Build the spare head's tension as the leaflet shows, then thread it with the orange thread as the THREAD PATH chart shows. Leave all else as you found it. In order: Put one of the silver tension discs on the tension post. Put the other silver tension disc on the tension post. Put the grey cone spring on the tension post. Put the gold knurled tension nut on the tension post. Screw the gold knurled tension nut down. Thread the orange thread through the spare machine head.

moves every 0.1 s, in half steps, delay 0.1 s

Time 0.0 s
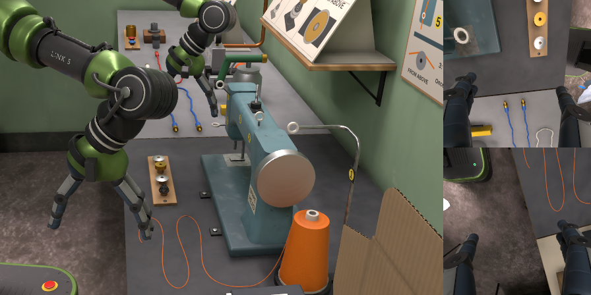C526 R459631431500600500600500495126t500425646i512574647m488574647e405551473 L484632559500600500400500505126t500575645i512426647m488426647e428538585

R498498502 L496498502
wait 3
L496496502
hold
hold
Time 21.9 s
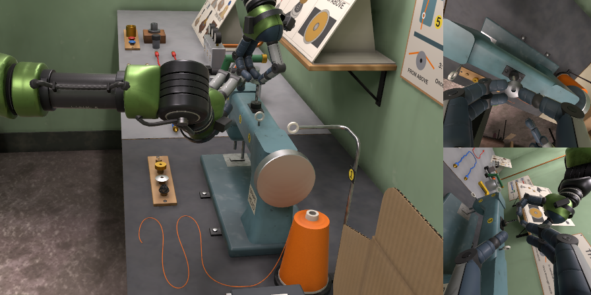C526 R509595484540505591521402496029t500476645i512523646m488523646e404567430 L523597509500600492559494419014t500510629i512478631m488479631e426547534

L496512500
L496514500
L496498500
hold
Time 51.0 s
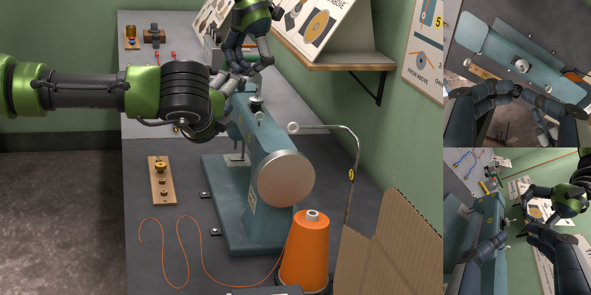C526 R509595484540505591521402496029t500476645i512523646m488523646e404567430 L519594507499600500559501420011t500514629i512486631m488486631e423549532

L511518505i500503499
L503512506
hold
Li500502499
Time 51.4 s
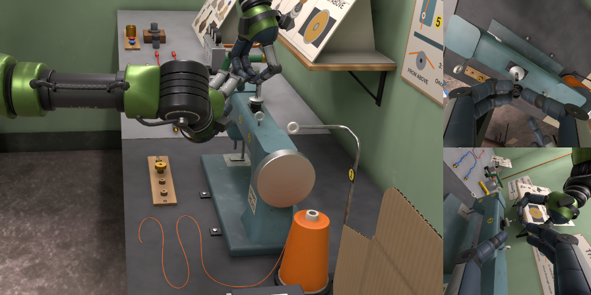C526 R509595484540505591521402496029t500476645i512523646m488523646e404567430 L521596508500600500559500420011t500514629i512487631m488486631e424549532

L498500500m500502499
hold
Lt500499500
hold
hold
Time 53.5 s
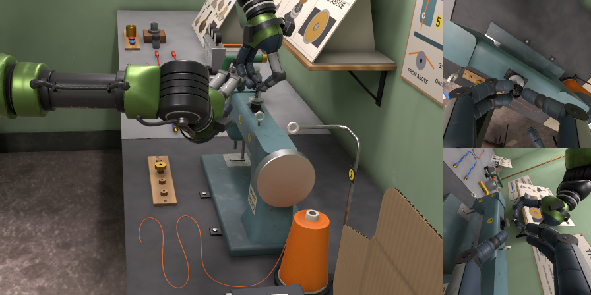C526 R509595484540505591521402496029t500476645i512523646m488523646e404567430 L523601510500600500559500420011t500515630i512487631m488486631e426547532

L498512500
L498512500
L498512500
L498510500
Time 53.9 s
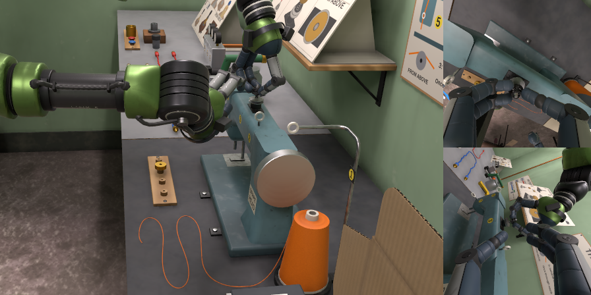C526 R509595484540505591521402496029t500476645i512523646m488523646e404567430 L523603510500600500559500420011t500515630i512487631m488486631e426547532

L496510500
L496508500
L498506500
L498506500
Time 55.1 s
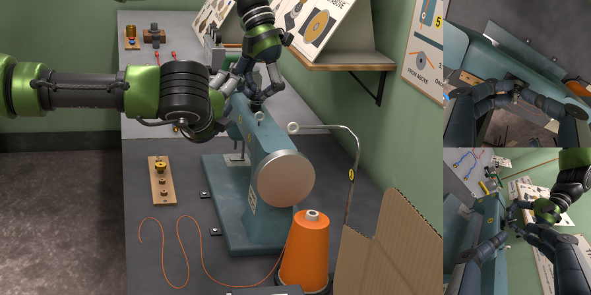C526 R509595484540505591521402496029t500476645i512523646m488523646e404567430 L523605510500600500559500420011t500514629i512487631m488486631e426547532

hold
hold
hold
Lt500499499m500502499
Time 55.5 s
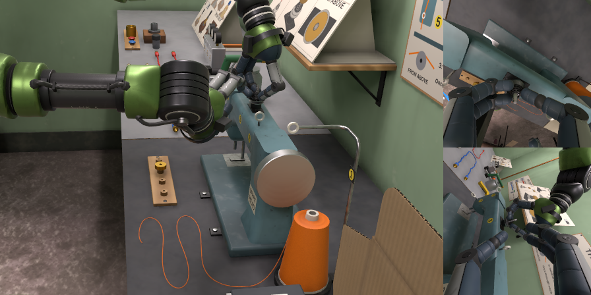C526 R509595484540505591521402496029t500476645i512523646m488523646e404567430 L523605510500600500559500420011t500514629i512487631m488486631e426547532

Lt500499500i500501500m500501500
Lt500501500i500499500m500499500
Lt500503500i500497500m500497500
Lt500504500i500496500m500496500
Lt500507500i500493500m500493500
Lt500511500i500488500m500489500
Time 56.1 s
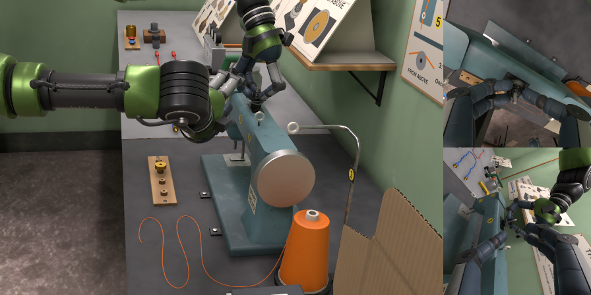C526 R509595484540505591521402496029t500476645i512523646m488523646e404567430 L523605510500600500559500420017t500517629i512483631m488483631e426547532

Li500491500
hold
Lm500498500
L496488500
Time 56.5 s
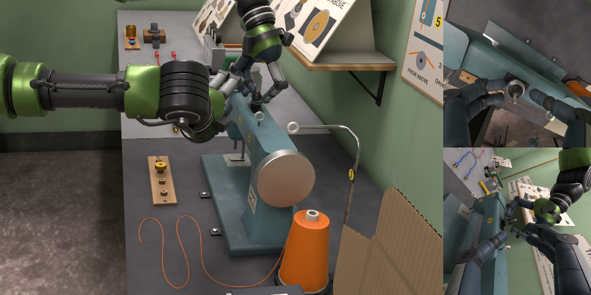C526 R509595484540505591521402496029t500476645i512523646m488523646e404567430 L523605510500600500559500420037t500527629i512474631m488473631e426547532

L496464500
L494440503
L490422503
L473422509
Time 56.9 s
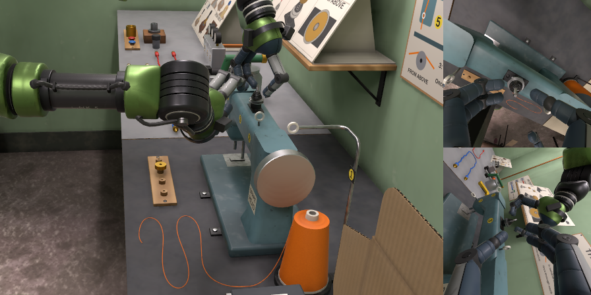C526 R509595484540505591521402496029t500476645i512523646m488523646e404567430 L523599510500600500559500420037t500528629i512473631m488473631e426547533

L438436522
L403462534
L380488541
L374516542500498502500
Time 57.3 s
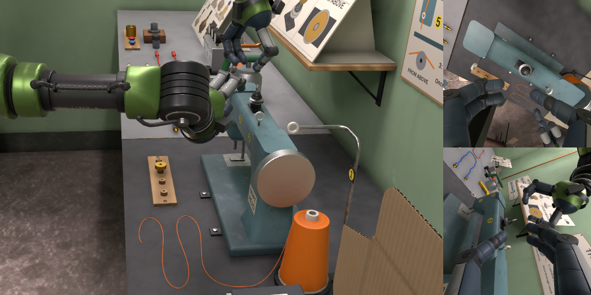C526 R509595484540505592521402496029t500476645i512523646m488523646e404567430 L513589513501600500559499420037t500528629i512473631m488473631e415555535

L383548535500496502500
L395576527500494502500
L410598521
L418608518500494502500
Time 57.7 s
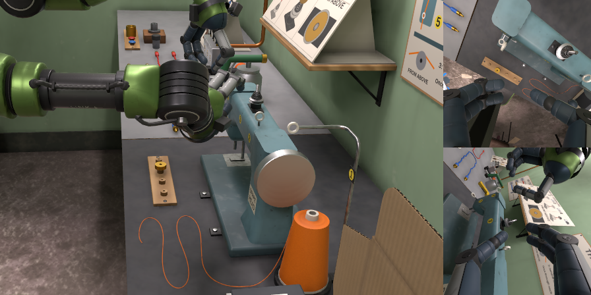C526 R509595484540505592521402496029t500476645i512523646m488523646e404567430 L493598519500600500561500421037t500528629i512473631m488473631e396564537

L425612515500494500500
L428614517500494500500
L434618518500494500500
L442622521500494500500
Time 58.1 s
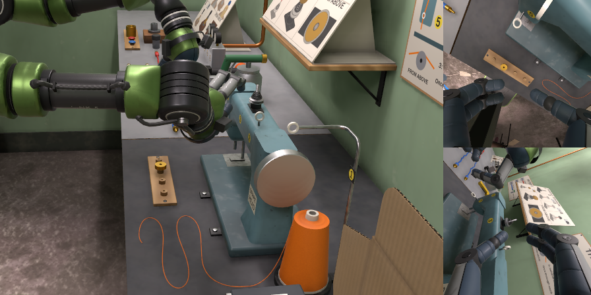C526 R509595484540505591521402496029t500476645i512523646m488523646e404567430 L481617522500600500564500423037t500528629i512473631m488473631e381568538

L457624526500492500500
L469618528
L479600525502494500500
L486574520
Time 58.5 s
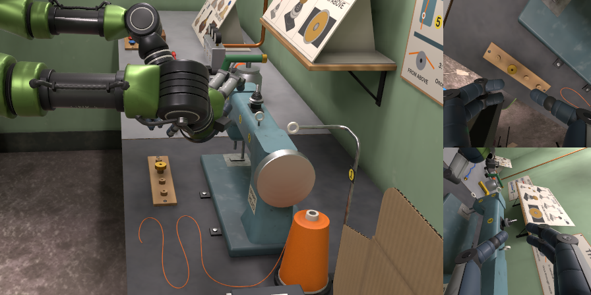C526 R509595484540505591521402496029t500476645i512523646m488523646e404567430 L473638526499600500567500426037t500528629i512473631m488473631e376569539

L491546511502496498500
L495524507
L496510502
hold
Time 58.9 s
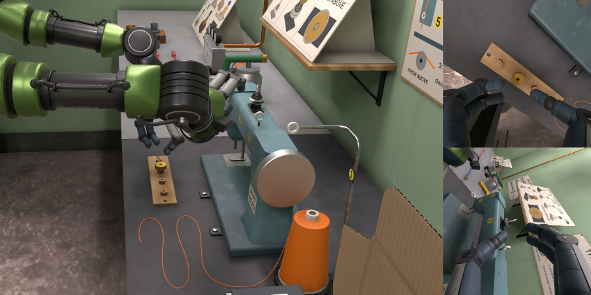C526 R509595484540505591521402496029t500476645i512523646m488523646e404567430 L472646528500600500568500427037t500528629i512473631m488473631e376569539

L498502500
hold
hold
hold
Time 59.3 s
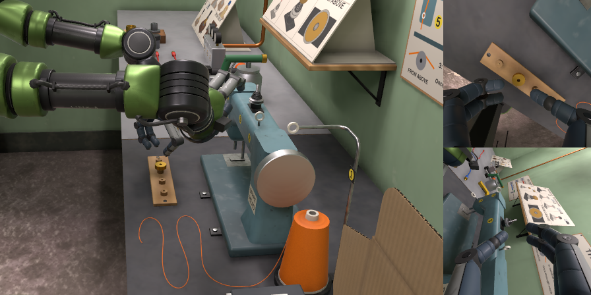C526 R509595484540505591521402496029t500476645i512523646m488523646e404567430 L472647528500600500568500427037t500528629i512473631m488473631e376569539

L502526500
L506550497498500500500
L506560497
L504548500
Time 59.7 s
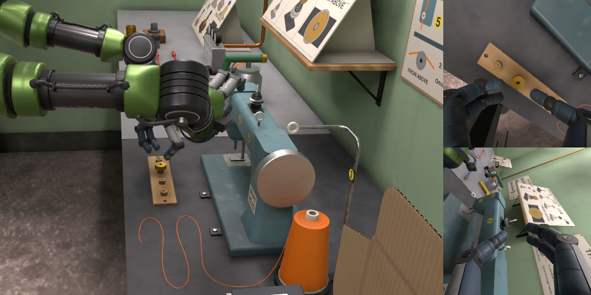C526 R509595484540505591521402496029t500476645i512523646m488523646e404567430 L473654528500600500568500427037t500528629i512473631m488473631e380568539

L500532500
L498520500
hold
hold
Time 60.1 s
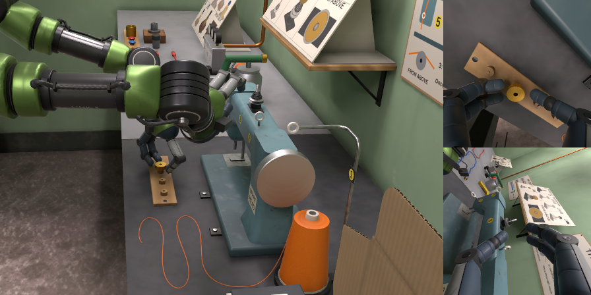C526 R509595484540505591521402496029t500476645i512523646m488523646e404567430 L473658528500600500568500427037t500528629i512473631m488473631e382568539

hold
hold
Lt500495501i500505500m500505500
hold
Lt500495500i500505500m500505500
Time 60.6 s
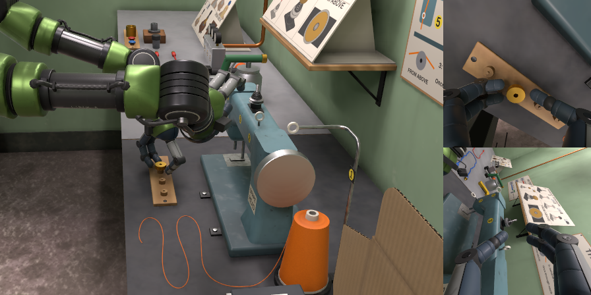C526 R509595484540505591521402496029t500476645i512523646m488523646e404567430 L473658528500600500568500427033t500525630i512476631m488475631e382568539

Lt500495500i500505500m500505500
Lt500494500i500505500m500505500
Lt500495500i500505500m500505500
Lt500495500i500505500m500505500
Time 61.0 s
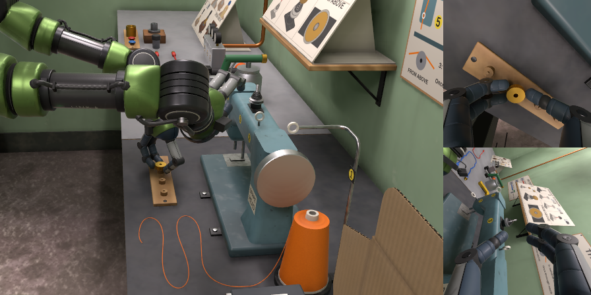C526 R509595484540505591521402496029t500476645i512523646m488523646e404567430 L473658528500600500568500427021t500519630i512481631m488481631e382568539

Lt500500499i500505500m500500499
Lt500497498i500501499m500502499
Lt500495497i500502498m500504498
hold
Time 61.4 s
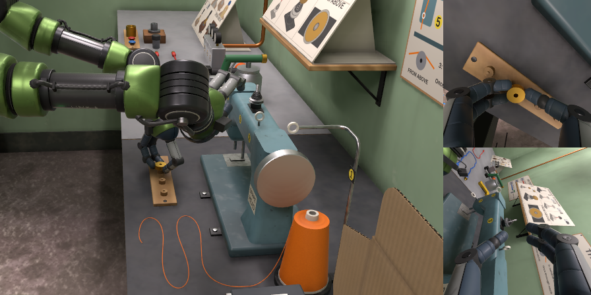C526 R509595484540505591521402496029t500476645i512523646m488523646e404567430 L473658528500600500568500427019t500518630i512484631m488481631e382568539

hold
hold
hold
L498490500
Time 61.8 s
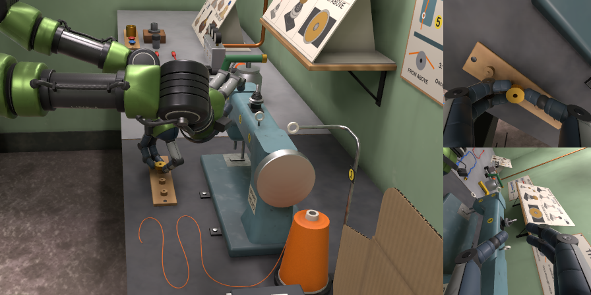C526 R509595484540505591521402496029t500476645i512523646m488523646e404567430 L473658528500600500568500427018t500517629i512483631m488482631e382568539

L498476500
L500450496500502500500
L501424490
L502398484500504500500
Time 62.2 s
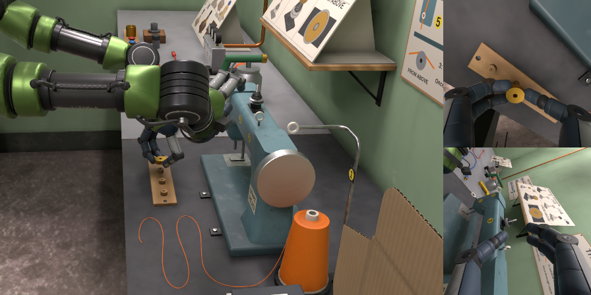C526 R509595484540505591521402496029t500476645i512523646m488523646e404567430 L474651527500600500568500427018t500517629i512483631m488482631e379568539

L505384479500506500500
L509378479t500495498i500503498
L520376479500506500500i500504498m500505498
L532378480500506502500
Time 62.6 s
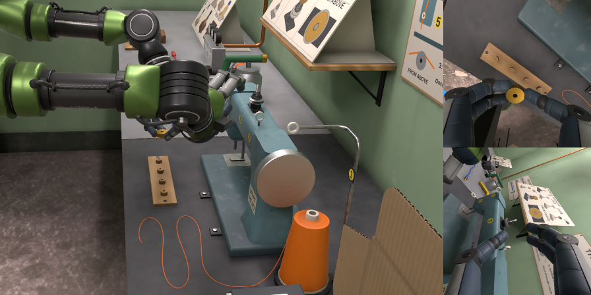C526 R509595484540505591521402496029t500476645i512523646m488523646e404567430 L476628523501600500565499424017t500517629i512483630m488482631e377569538

L542380483500506502500
L550384484500506502500
L559388485t500497498i500502499m500504498
L563390486500504500500
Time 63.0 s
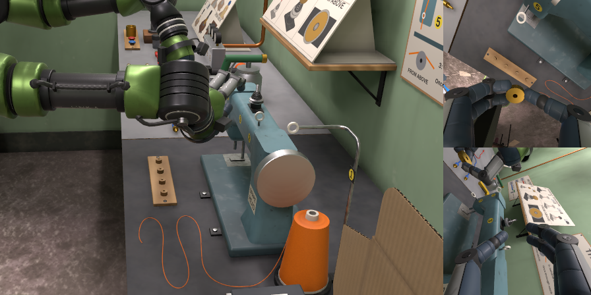C526 R509595484540505591521402496029t500476645i512523646m488523646e404567430 L484611521500600500563500422017t500517629i512484630m488482631e387567538

L567394486500504500500
L570402483500506500500
L576414478
L581434470500504500500
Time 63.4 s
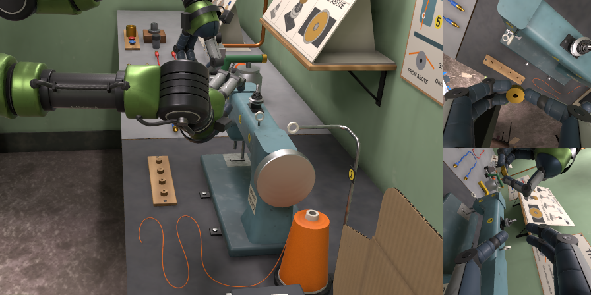C526 R509595484540505591521402496029t500476645i512523646m488523646e404567430 L498593517500600500561500420018t500518629i512483630m488482631e403562536

L584456463
L583484457
L579504456500502498500
L570520461t500495498i500503499
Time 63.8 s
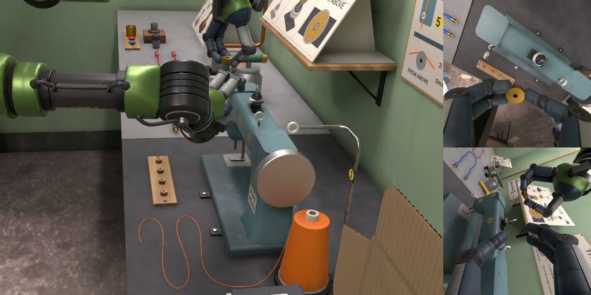C526 R509595484540505591521402496029t500476645i512523646m488523646e404567430 L511590511499600500560501420018t500518629i512483630m488482631e417554533

L559528470500502498500m500505498
L540530485
L522526497i500504498
L508518503
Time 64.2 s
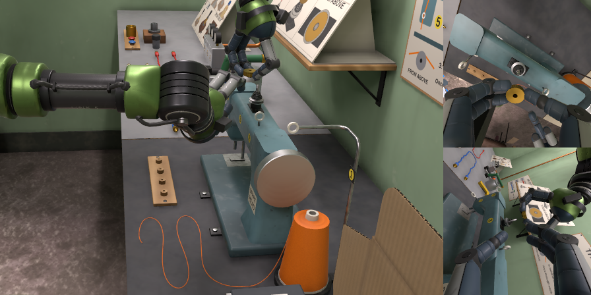C526 R509595484540505591521402496029t500476645i512523646m488523646e404567430 L520595507499600500559501419017t500517629i512484630m488482631e424549532

L502510504
Li500503499
L498500502t500497499i500502499m500504498
hold
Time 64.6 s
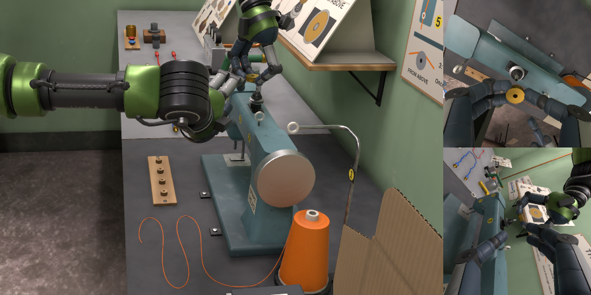C526 R509595484540505591521402496029t500476645i512523646m488523646e404567430 L521596508500600500559500419017t500517629i512484630m488482631e424549532

hold
hold
L498498502
L500500504502500502500
L505500505
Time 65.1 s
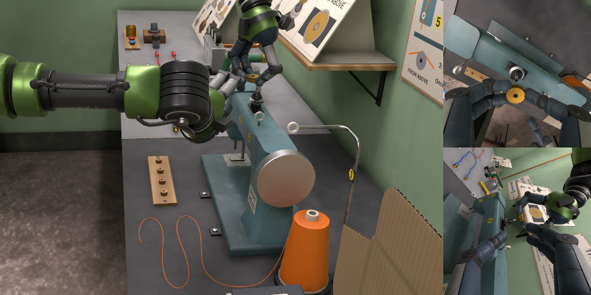C526 R509595484540505591521402496029t500476645i512523646m488523646e404567430 L521596508500600500559500419018t500518630i512484630m488482630e424548532

L507500507504500501500
L507500507504500501500
L507500509506500501500
L505502507506500501500
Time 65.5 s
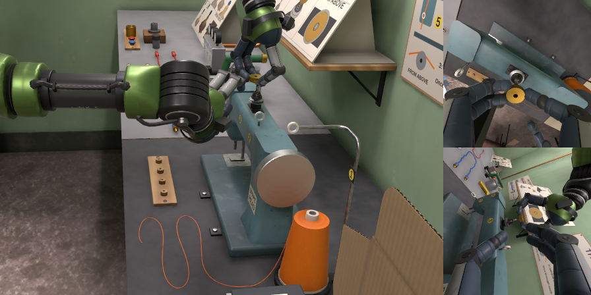C526 R509595484540505591521402496029t500476645i512523646m488523646e404567430 L522597509499600503559503419018t500518630i512484630m488482630e427547531

L507500507504500501500
L505500505504500501500
L503502506
L498504502
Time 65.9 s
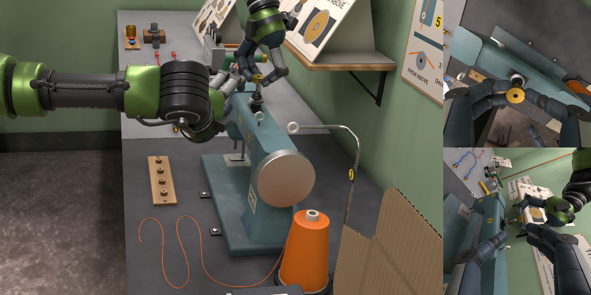C526 R509595484540505591521402496029t500476645i512523646m488523646e404567430 L524598510497600506559506419018t500518630i512484630m488482630e428545531

L498506502
L496510500
L496512500
L496512500
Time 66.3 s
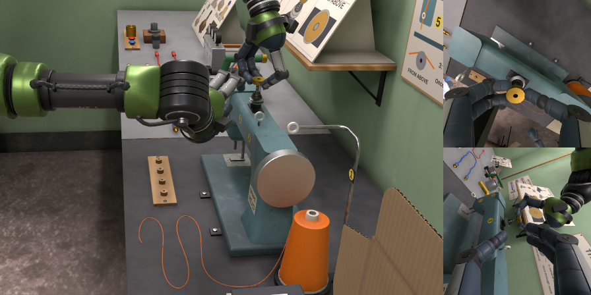C526 R509595484540505591521402496029t500476645i512523646m488523646e404567430 L524599510498600506559506419018t500518629i512484630m488482630e428545531

L496512500
L498498500t500495498i500503499
hold
hold
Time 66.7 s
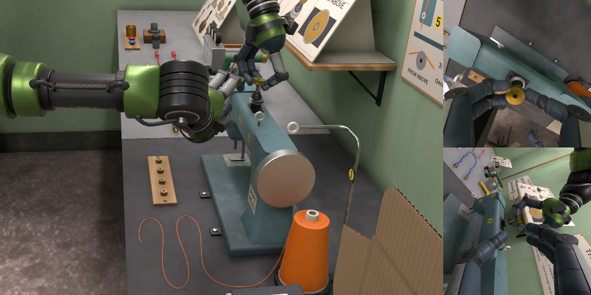C526 R509595484540505591521402496029t500476645i512523646m488523646e404567430 L524599510498600506559506419017t500517629i512483630m488482630e429545531

hold
hold
hold
L494496501500500498500t500497499
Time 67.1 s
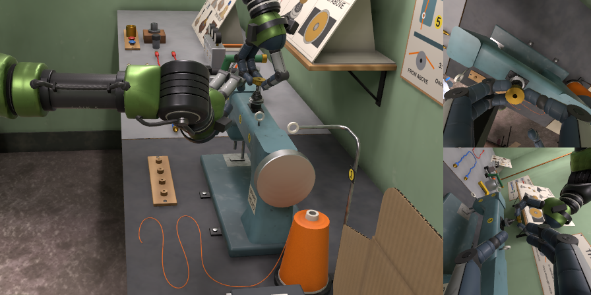C526 R509595484540505591521402496029t500476645i512523646m488523646e404567430 L524599510498600506559506419017t500517629i512483630m488482630e429545531

L492496501503500492500
L492496499504500485500
Li500502499
hold
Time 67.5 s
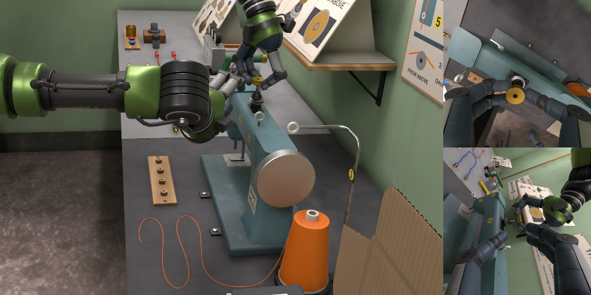C526 R509595484540505591521402496029t500476645i512523646m488523646e404567430 L523599510503600508559504420018t500517630i512484630m488482630e425548531

L498502500
L498506500
L498510502
L496510502
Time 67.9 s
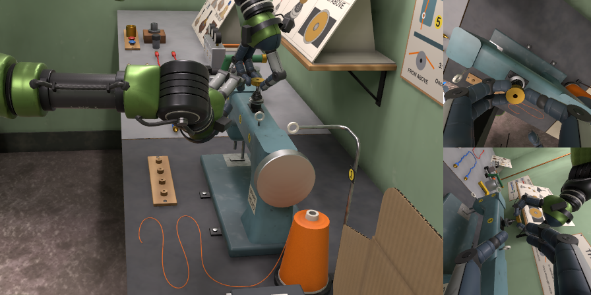C526 R509595484540505591521402496029t500476645i512523646m488523646e404567430 L523600510504600508559504420018t500517630i512483630m488482630e425548531

L496508502
L496506500
L496506500
hold
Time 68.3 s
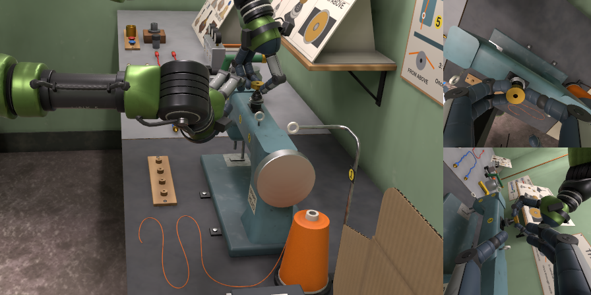C526 R509595484540505591521402496029t500476645i512523646m488523646e404567430 L523601510504600508559504420018t500518630i512483630m488483630e425548531

L496502500t500495497i500503499m500503499
Lt500494497
Li500504499m500504499
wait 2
L496500500500536500500
L494500501500570500500
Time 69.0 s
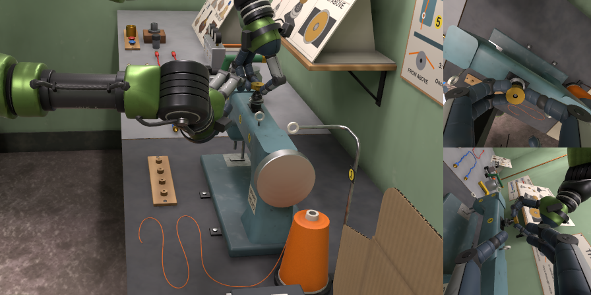C526 R509595484540505591521402496029t500476645i512523646m488523646e404567430 L523602510504600508556504417017t500517629i512484630m488483630e425548531

L494500501500596500500
L494500501500598500500
L494500501498570500500
L496500500498538500500
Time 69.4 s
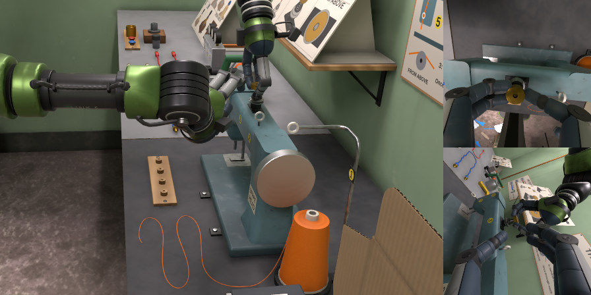C526 R509595484540505591521402496029t500476645i512523646m488523646e404567430 L523602510508600504503504400017t500517629i512484630m488483630e431542532

L496500500
hold
hold
Lt500495498m500503499
Lt500499503i500499503m500500503
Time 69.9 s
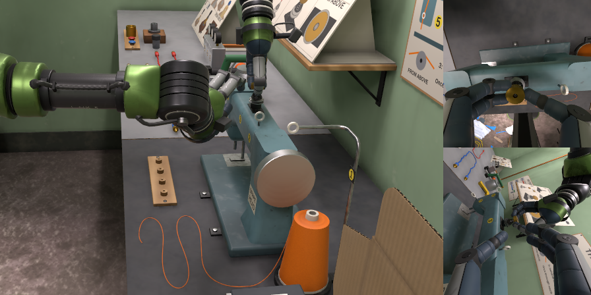C526 R509595484540505591521402496029t500476645i512523646m488523646e404567430 L523602510508600504500504400017t500517629i512483631m488483630e432541533

Lt500519516i500479516m500479516
Lt500543518i500456518m500457518
Lt500550511i500449510m500449510
Lt500539501
hold
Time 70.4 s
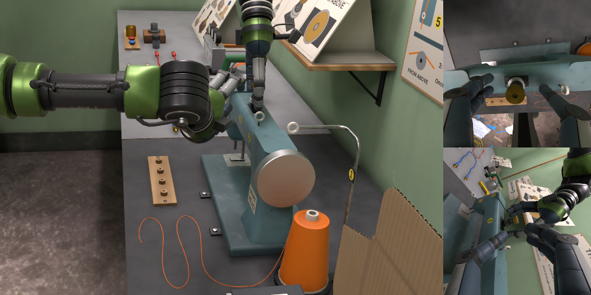C526 R509595484540505591521402496029t500476645i512523646m488523646e404567430 L523602510508600504500504400108t500562648i512437649m488437649e432542533

Li500493498m500494498
hold
L496498502500498500500t500502499i500498500m500499500
L493496509498486500500t500503499m500499500
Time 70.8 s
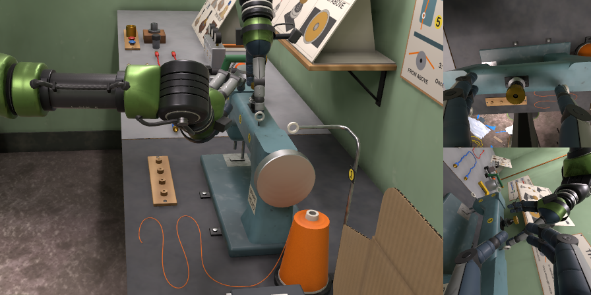C526 R509595484540505591521402496029t500476645i512523646m488523646e404567430 L523602510508600504500504400126t500573646i512426646m488427646e432542533

L492492519496472502500
L489490526497462504500
L488488530497458504500t500499500
L488490530497458504500
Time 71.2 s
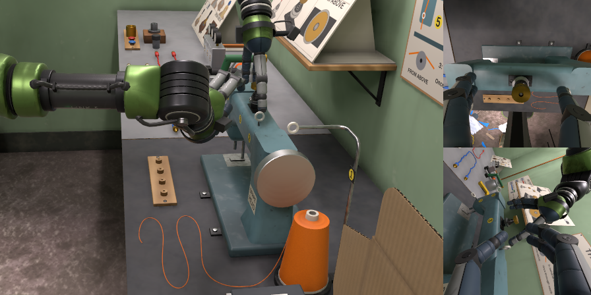C526 R509595484540505591521402496029t500476645i512523646m488523646e404567430 L522601513505600503516502401126t500576645i512426647m488426646e429545534

L488488530494458503500
L489490528494458503500
L487490528495458505500
L483490528497460504500
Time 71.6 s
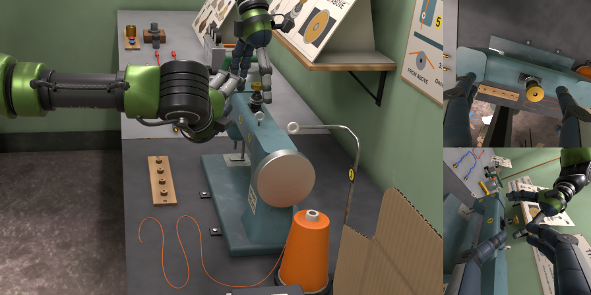C526 R509595484540505591521402496029t500476645i512523646m488523646e404567430 L520599518503600501541500409126t500575645i512426647m488426646e425549536

L477490527497462504500
L470492520498474502500
L463496513
L452498506500496500500
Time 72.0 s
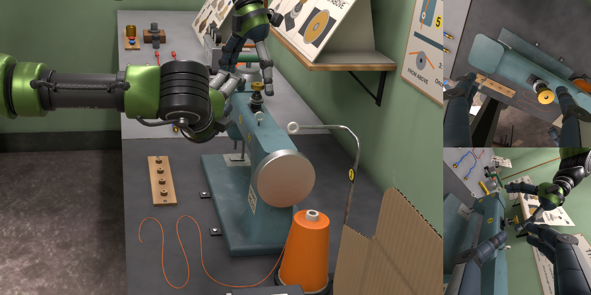C526 R509595484540505591521402496029t500476645i512523646m488523646e404567430 L517598522500600500558500419126t500575645i512426647m488426646e419553538

L444500505
L443500515t500495503
L451502530t500492504
L475502541t500490505
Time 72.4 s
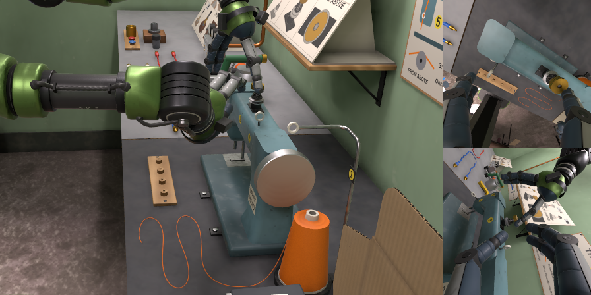C526 R509595483540505591521402496029t500476645i512523646m488523646e404567430 L509598522501600499559499419126t500581643i512426647m488426646e412557538

L501502544t500491504
L528500533t500497501
L546500516t500502499
L550498496
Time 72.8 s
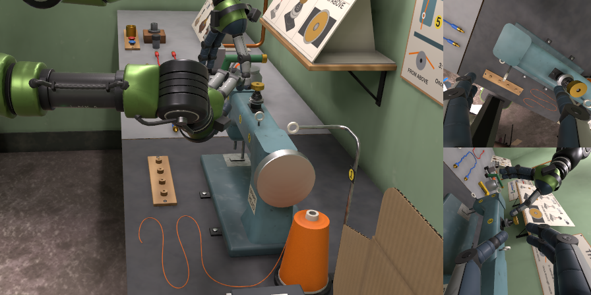C526 R509595484540505591521402496029t500476645i512523646m488523646e404567430 L509598529500600499559500419126t500572647i512426647m488426646e414556540

L544496478
L526496465t500506498
L505496457t500508497
L479496460t500508497
